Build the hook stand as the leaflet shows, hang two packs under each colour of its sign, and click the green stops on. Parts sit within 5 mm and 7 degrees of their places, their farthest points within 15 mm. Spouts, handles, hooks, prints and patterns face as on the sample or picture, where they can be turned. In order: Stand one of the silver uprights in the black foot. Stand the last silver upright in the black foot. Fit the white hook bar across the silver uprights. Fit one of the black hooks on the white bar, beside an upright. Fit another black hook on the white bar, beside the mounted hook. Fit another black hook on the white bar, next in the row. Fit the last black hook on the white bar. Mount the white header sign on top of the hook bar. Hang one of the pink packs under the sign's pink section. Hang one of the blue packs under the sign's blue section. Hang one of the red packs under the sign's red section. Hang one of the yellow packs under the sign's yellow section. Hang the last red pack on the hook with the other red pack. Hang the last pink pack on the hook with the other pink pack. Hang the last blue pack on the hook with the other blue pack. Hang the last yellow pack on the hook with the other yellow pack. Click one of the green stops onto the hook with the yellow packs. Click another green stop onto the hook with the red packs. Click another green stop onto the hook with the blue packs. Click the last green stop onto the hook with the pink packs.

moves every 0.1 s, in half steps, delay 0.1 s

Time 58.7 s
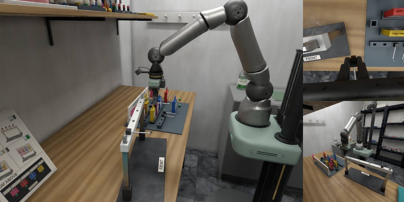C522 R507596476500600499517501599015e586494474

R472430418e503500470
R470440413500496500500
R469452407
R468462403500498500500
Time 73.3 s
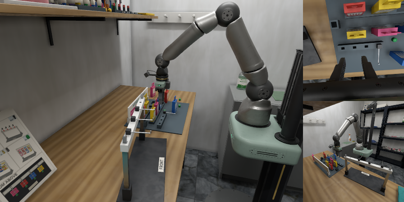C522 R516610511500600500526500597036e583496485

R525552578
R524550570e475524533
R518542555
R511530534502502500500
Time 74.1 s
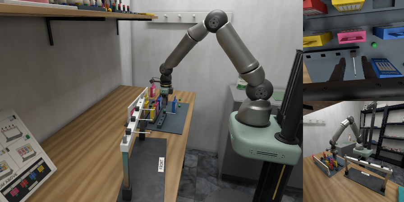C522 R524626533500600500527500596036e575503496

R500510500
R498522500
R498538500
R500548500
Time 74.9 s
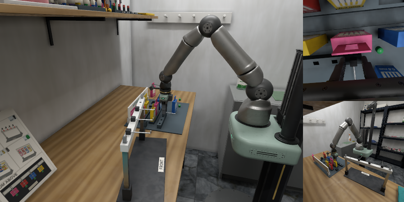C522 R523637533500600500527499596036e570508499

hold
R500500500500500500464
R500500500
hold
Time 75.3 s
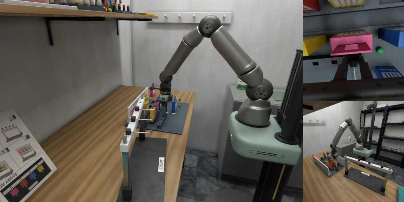C522 R523637533500600501527500596015e570508499

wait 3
R500498500
R500486500
R500472498
R498450492
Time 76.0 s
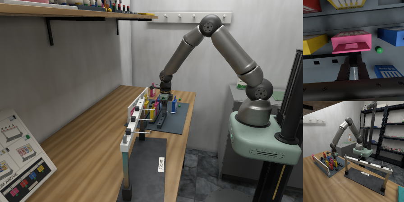C522 R523635533500600501527500596015e570508499

R494432483500498500500
R485420463498498500500
R478416446498498500500
R476418436
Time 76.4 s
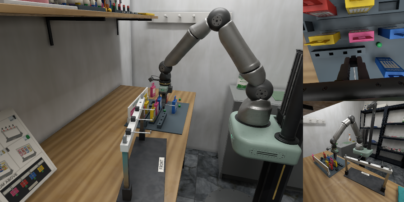C522 R521620527499600500526500597015e577501494

R475422432500498498500
R472424429498498499500
R472426427498496500500
R472426427
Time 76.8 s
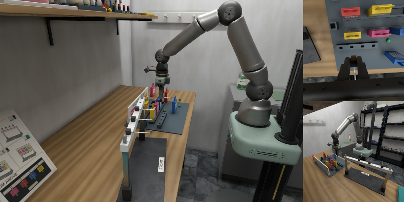C522 R515602512500600499524501597015e585495485

R474428426500496500500
R473428424498494500500
R473430422498494500500
R473432422500494500500
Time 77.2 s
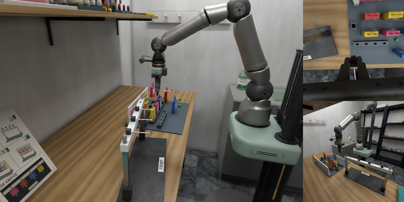C522 R510588497499600499521501598015e591491479

R472436420500494498500
R467442417500494500500
R462452414500492500500
R457472410500492500500
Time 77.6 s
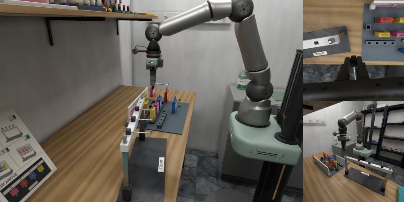C522 R504574480499600499517501599015e591491475

R450494413500492500500
R451520426502494500500
R457540441502496500500
R471540464
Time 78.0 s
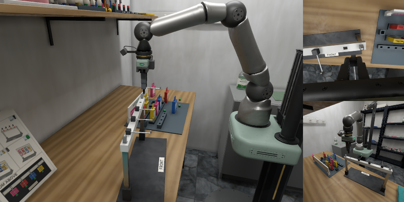C522 R494572461500600500511500599015e583496469

R484530485500498502500
R495514495
R500504498
hold
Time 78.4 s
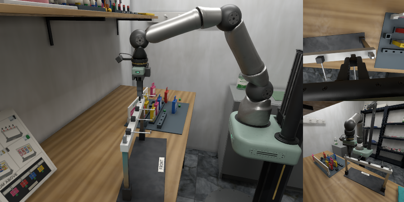C522 R490579456500600501510499600015e578499466

hold
R500506500
R501510498
R501514498
R500518500
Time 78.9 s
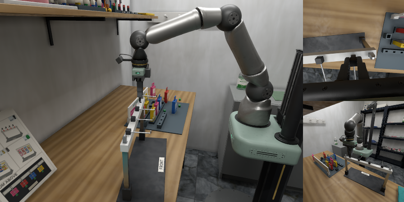C522 R490580456499600501510500600015e577500466

R500526502
R500538500
R500544500
R500546500
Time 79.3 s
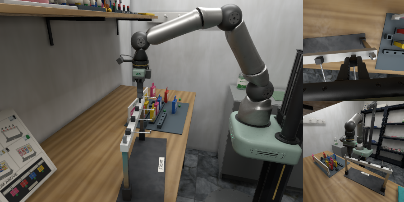C522 R490581456498600500510500600016e577499466

R500536502
hold
hold
hold
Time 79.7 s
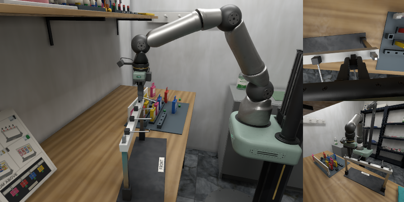C522 R491583456499600500510500600015e577500466

R496518501
R496508501
R494494501
R494480501500500500500
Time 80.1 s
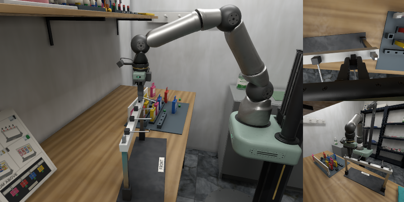C522 R491583456500600500510500600015e577500466

R500474502
R502476500
R500488500
hold
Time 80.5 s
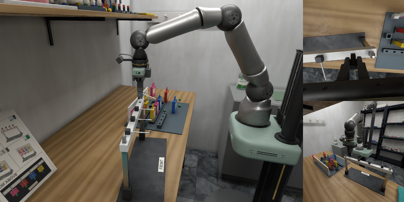C522 R490579456500600500510500600015e578499466

hold
R496506499
R494512499
R496516499500500498500
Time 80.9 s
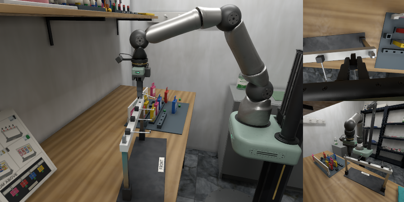C522 R489579456500600500510500600015e577500466

R498518500
R500524500
R500526500
R500522500
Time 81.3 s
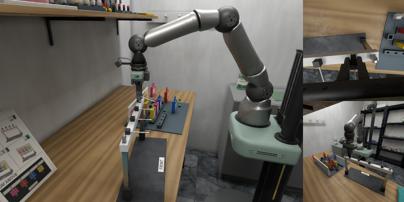C522 R489583456500600500510500600015e576501466

R500528500
hold
hold
R502520500
R502510500
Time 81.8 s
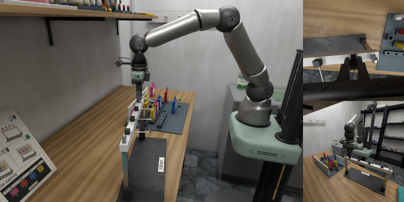C522 R489583456499600500510500600015e576501466

R502496500
R500482500
R500474500
R500476502
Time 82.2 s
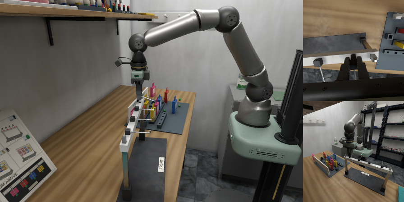C522 R489581456500600500510500600015e576501466

hold
hold
R500500500
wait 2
R500506500
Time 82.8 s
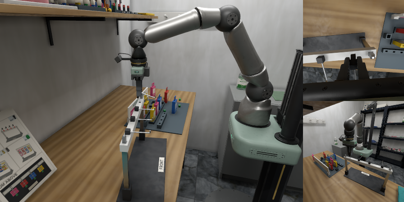C522 R489578456500600500510500600015e577500466

R500512498500498500500
R501516498
R502518500
R500522500
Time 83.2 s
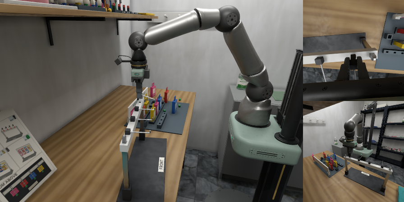C522 R489581456500600500509500600015e576500466

R498526500
R500522500
R500528500500500498500e494506491
hold
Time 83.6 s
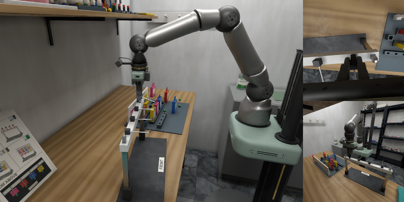C522 R489583456499600500509500600015e576501466

hold
hold
R502520500
R502510500
R502496500
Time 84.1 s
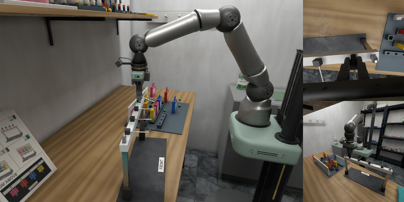C522 R489583456499600500509500600015e576501465

R500482500
R500472500
R500476502
R500488500
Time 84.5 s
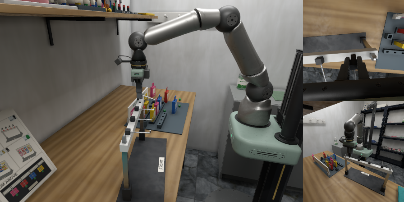C522 R489580456501600500509500600015e576500466

hold
hold
hold
R500502500501500496500
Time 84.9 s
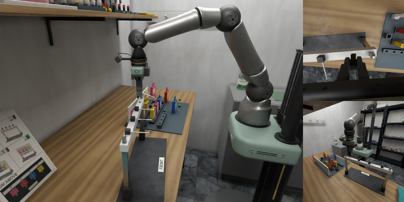C522 R489578456501600500509500600015e577500466

R500504500500500490500
R500506500497500480500
R502506501497500472500
R502508501497502470500
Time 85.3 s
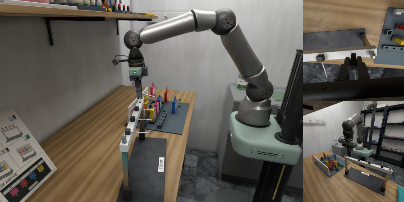C522 R490579456512599499509500600015e572503466

R502508500497502472500
R502506500499500478500
R502504500499500486500
hold
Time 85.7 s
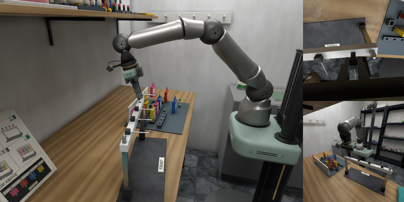C522 R490580456530595497509500600015e562513466

R500500500500500498500
hold
hold
R502506501500500498500
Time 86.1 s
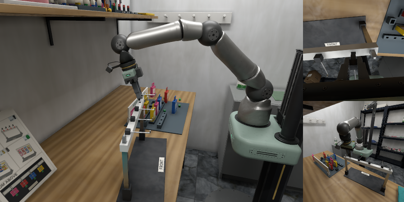C522 R490580456532595497509500600015e561514466

R504512499
R502516500501500498500
R500516500
R500516500
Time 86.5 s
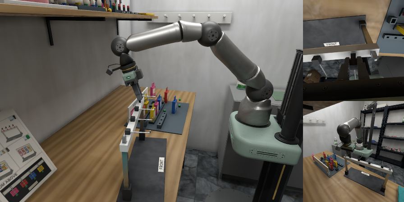C522 R490583456533594497509499600015e560515466

R500514500
R500510500
R500510500
hold
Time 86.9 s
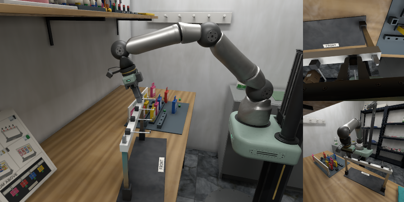C522 R490586456533594497509499600015e560515466

hold
R500502500
R500500500500500500513
hold
hold
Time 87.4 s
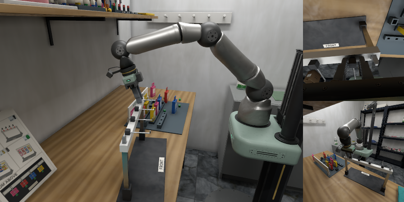C522 R490586456533594497509500600028e560515466

hold
R500500500
R500496500
R500490500
R500486500
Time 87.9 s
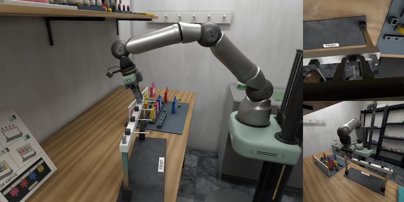C522 R490585456533594497509500600028e560515466

R500488500
R500494500
R500498500
hold
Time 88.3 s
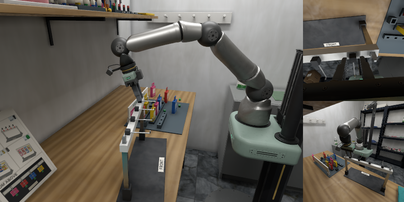C522 R490583456533594497509500600028e560515466

hold
R496490501
R493480504500504500500
R492476508502512500500
R490476517504522499500
